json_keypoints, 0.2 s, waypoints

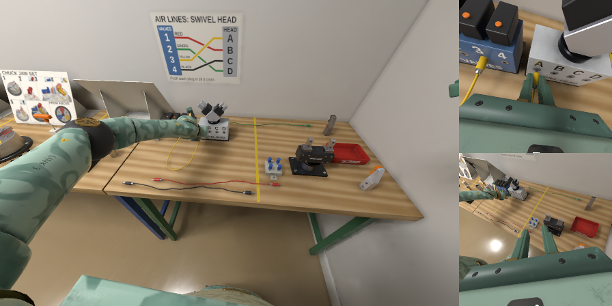R 428 -329 1335, 58 50 -65, 65 -76 0, 26. L 721 243 949, 72 3 -69, 5 -100 1, 13. Base. Camera 127 12 1434, 70 10 -71, 14 -99 0
{"right": {"points": [358.3, -388.7, 1412.3, 413.3, -311.9, 1334.9, 442.8, -346.6, 1334.8]}, "left": {"points": [634.2, 239.5, 1031.2, 722.0, 226.9, 948.7, 720.4, 259.4, 948.5]}, "base": [0.0, 0.0, 0.000]}

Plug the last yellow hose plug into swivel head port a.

{"right": {"points": [359.0, -388.9, 1412.0, 414.0, -312.0, 1334.6, 443.4, -346.7, 1334.5]}, "left": {"points": [636.3, 239.1, 1031.5, 724.7, 232.8, 949.9, 723.7, 252.8, 949.8]}, "base": [0.1, 0.0, 0.000]}
